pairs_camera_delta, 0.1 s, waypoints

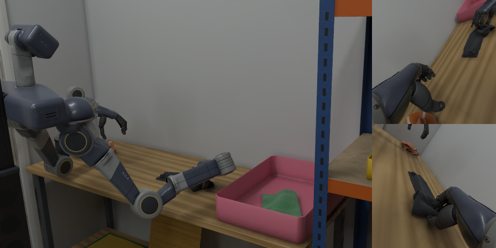R 64 229 1734, -8 77 63, -31 -62 72, 11, tips 15 30 125, 21 56 126, 4 55 126, -12 55 122, -28 90 109. L -311 44 1937, 18 93 31, -93 27 -25, 70, tips 15 -4 124, 21 -89 125, 4 -89 125, -13 -90 122, -28 -91 108. Base. Camera 1522, -5 -96 -28

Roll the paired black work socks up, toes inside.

R: position x=-1 y=+3 z=+3 rotation rx=+0.5 ry=-0.2 rz=+0.5 grip=-11 thumb thumb_x=+0 thumb_y=+1 thumb_z=-1 index index_x=+0 index_y=-9 index_z=-2 middle middle_x=+0 middle_y=-9 middle_z=-2 ring ring_x=+0 ring_y=-7 ring_z=+0 little little_x=+0 little_y=+0 little_z=+0 | L: position x=+0 y=+0 z=+0 thumb thumb_x=+0 thumb_y=+0 thumb_z=+0 index index_x=+0 index_y=+0 index_z=+0 middle middle_x=+0 middle_y=-1 middle_z=+0 little little_x=+0 little_y=+0 little_z=+0 | base forward=+0 left=+0 turn_left=+0.0
